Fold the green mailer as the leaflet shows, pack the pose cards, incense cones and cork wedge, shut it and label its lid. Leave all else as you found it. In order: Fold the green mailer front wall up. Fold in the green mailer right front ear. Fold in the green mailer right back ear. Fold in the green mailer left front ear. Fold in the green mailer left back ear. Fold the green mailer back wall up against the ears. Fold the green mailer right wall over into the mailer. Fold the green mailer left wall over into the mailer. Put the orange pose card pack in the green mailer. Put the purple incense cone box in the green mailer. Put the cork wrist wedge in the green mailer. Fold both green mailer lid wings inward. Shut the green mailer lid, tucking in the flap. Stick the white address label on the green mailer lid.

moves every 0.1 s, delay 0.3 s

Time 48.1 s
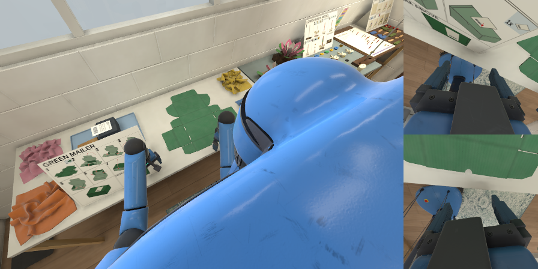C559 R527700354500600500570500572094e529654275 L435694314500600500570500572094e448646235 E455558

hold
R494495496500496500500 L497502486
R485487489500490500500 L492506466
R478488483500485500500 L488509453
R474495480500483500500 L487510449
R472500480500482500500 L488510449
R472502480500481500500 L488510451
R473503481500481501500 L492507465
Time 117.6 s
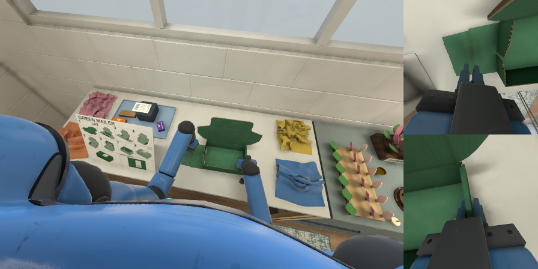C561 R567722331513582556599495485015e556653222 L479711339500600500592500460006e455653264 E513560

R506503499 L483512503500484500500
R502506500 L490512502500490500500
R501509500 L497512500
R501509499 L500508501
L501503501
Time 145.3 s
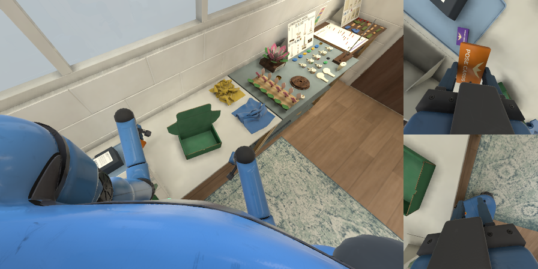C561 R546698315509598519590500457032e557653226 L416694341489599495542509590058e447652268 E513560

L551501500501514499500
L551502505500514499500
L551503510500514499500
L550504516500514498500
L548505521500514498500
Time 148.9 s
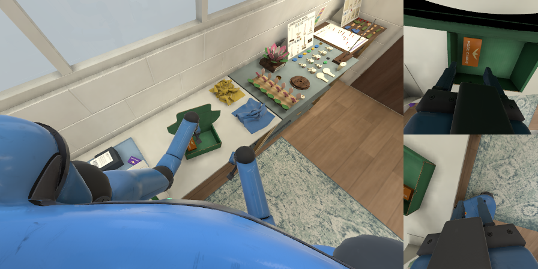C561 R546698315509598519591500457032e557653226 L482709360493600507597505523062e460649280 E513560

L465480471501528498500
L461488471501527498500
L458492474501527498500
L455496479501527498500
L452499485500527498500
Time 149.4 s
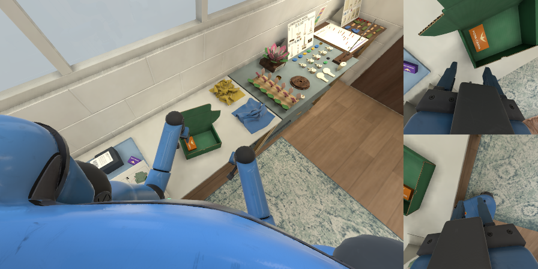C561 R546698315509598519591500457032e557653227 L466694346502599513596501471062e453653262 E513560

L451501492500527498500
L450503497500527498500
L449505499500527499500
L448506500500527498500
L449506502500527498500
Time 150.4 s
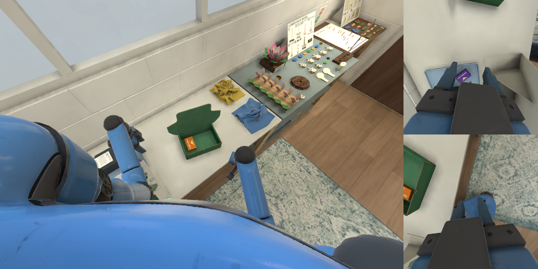C561 R546698315509598519591500457032e557653226 L412697339521598500523495403062e441651270 E513560

L466526497499523499500
L474527497499520500500
L478527497499519500500
L481524497499517500500
L489514498499510500500
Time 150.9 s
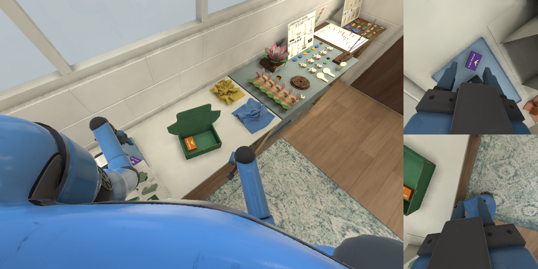C561 R546698315509598519591500457032e557653226 L391713337521597486473492404062e428645282 E513560

hold
hold
hold
hold
L500500500
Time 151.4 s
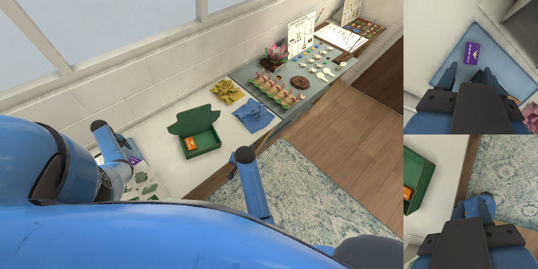C561 R546698315509598519591500457032e557653226 L386718336520596482461491408062e424643286 E513560

L501511497500499500500
L503529493501498499500
L506538491501498498500
L507535492
L506528495
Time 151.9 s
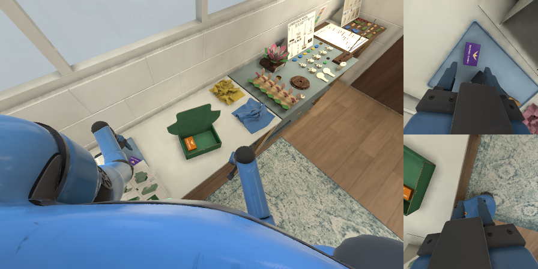C561 R546698315509598519591500457032e557653226 L387724335521596483462492408062e424642286 E513560

L505520497
L503512499
hold
hold
L500500499500500500471
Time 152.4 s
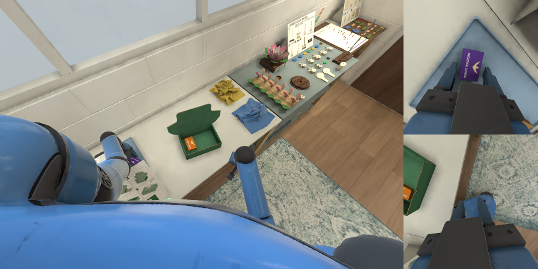C561 R546698315509598519591500457032e557653226 L390738332522596484463493407062e421640289 E513560

L500500499
hold
hold
hold
hold
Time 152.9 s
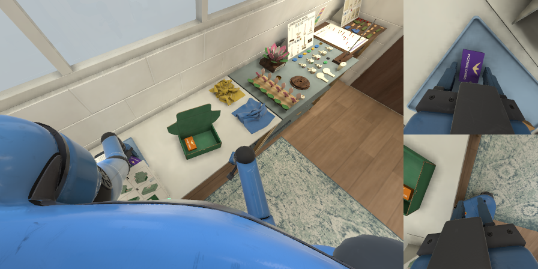C561 R546698315509598519591500457032e557653226 L390738332522596484463493407053e421640289 E513560

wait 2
L498489502
L495477504
L492463506500496500500
L491451508500490500500
L494446510500483499500
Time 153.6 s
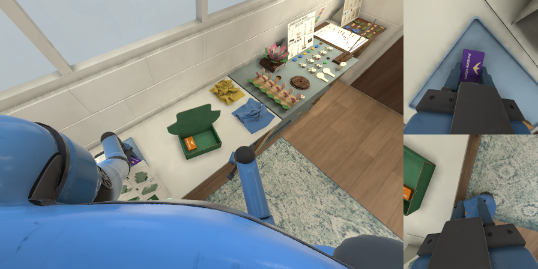C561 R546698315509598519591500457032e557653226 L390735333522596484463493407044e422642287 E513560

L501447511500477499500
L515453513500474499500
L529460515500474499500
L542470516499474499500
L550478515500474499500
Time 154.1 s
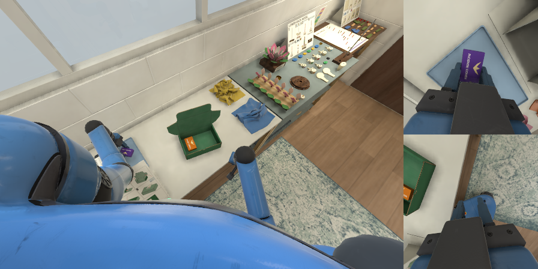C561 R546698315509598519590500457032e557653227 L388708338525597492492494401044e426645282 E513560

L553483513500474499500
L554486511500474499500
L555490507500474499500
L555494502500474499500
L555497497500474499500
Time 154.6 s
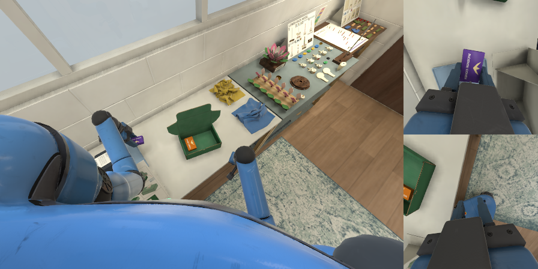C561 R546698315509598519590500457032e557653226 L412694346526597505540494409044e439650274 E513560

L556498495501474500500
L556500495501475500500
L555501495500475499500
L555503499500475499500
L554505505500475499500
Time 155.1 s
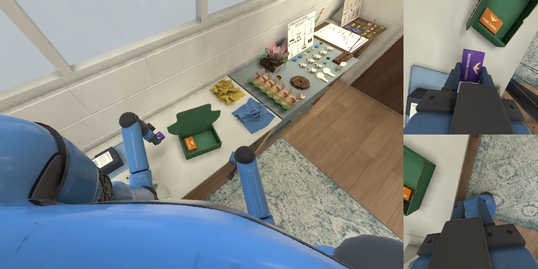C561 R546698315509598519590500457032e557653226 L443691346520597517579495439044e450653259 E513560

L553507512501475499500
L552508517501475499500
L550511521500475499500
L548514523500474500500
L542522524500474500500
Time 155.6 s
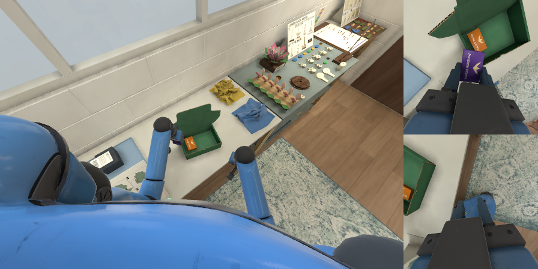C561 R546698315509598519590500457032e557653227 L475694350508596525599495487044e453653259 E513560

L535532523500476499500
L523541521501481499500
L511548518501486500500
L502552517500492500500
L499552515
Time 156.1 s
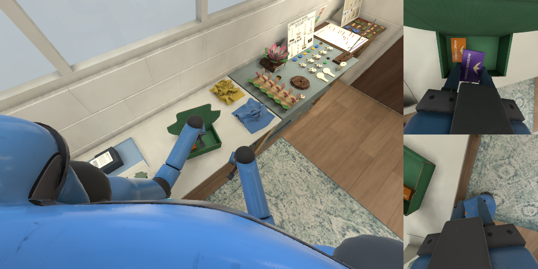C561 R546698315509598519590500457032e557653226 L494707362497597526596495529044e462650276 E513560

L498544512
L498533508
L498522506
L499514504
L500507501
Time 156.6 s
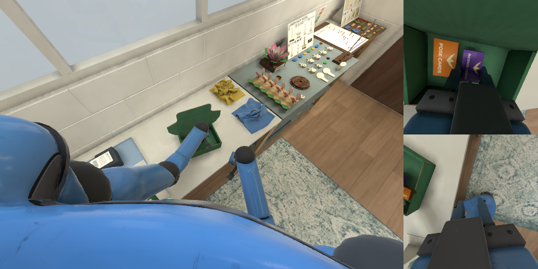C561 R546698315509598519591500457032e557653226 L495733370494597525592495538044e468644290 E513560

hold
hold
hold
hold
hold
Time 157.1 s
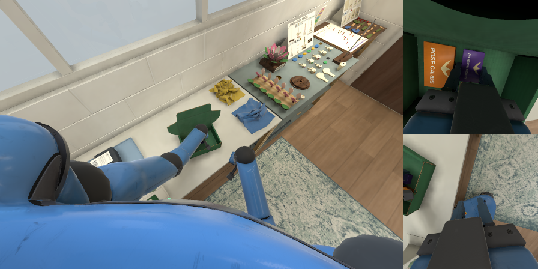C561 R546698315509598519591500457032e557653226 L495739371495596526592495538044e469642293 E513560

hold
hold
L500500499500500500510
L500500499500500500507
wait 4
L500491498
L501475494
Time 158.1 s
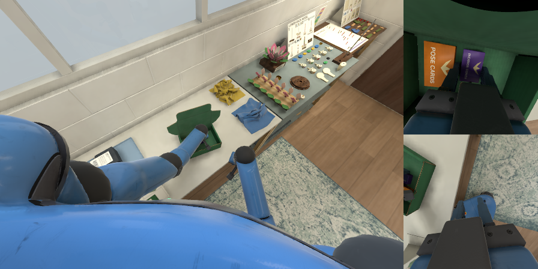C561 R546698315509598519591500457032e557653226 L495739371495596526592495538051e469642293 E513560

L502462490500500500525
L502453487
L500449485500496500500
L497450484499490500500
L488454483499486500500
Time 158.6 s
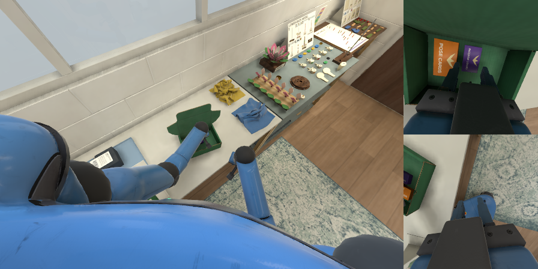C561 R546698315509598519591500457032e557653226 L496723367495596526592495538051e465647282 E513560

L475461481498485500500
L464469479498484500500
L456477478498484500500
L452484478498484500500
L451487479498484500500
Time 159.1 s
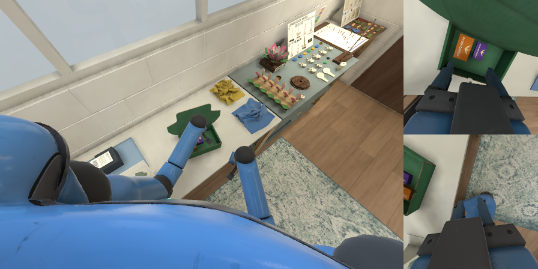C561 R546698315509598519591500457032e557653226 L486700357490597522580495559076e459651271 E513560

L450489481499484500500
L448491484499484499500
L448493487498484499500
L446494490498484500500
L445497494499484500500
